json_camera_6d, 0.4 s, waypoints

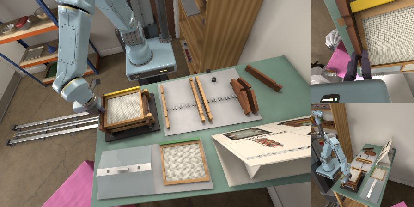R -234 29 634, 18 44 88, 97 -23 -9, 11. Base. Camera 650, -19 -48 -86
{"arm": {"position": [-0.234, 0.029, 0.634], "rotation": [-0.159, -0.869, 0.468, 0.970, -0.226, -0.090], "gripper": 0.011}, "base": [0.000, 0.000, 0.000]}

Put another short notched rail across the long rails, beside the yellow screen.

{"arm": {"position": [-0.233, 0.029, 0.634], "rotation": [-0.160, -0.871, 0.464, 0.970, -0.226, -0.090], "gripper": 0.026}, "base": [0.000, -0.001, 0.000]}
